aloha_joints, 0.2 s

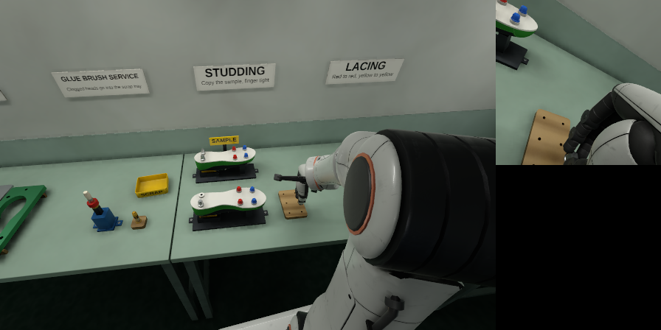R joints 23 0 135 -11 8 7, 518 -181 105, 0 -1 -100, 91 -42 0, 5, tips 21 52 177, 34 77 178, 9 79 178, -14 58 86, -30 57 78. Torso joints 538. Base. Camera 22 137 761, 73 -17 -67, -22 -97 0
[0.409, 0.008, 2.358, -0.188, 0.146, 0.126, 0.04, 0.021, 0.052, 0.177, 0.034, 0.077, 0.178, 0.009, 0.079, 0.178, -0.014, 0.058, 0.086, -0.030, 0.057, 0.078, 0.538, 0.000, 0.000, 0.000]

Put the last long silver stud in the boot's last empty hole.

[0.411, -0.014, 2.345, 0.158, 0.197, -0.308, 0.00, 0.022, 0.056, 0.176, 0.033, 0.075, 0.178, 0.009, 0.076, 0.177, -0.014, 0.058, 0.086, -0.030, 0.057, 0.078, 0.538, 0.000, 0.000, 0.000]
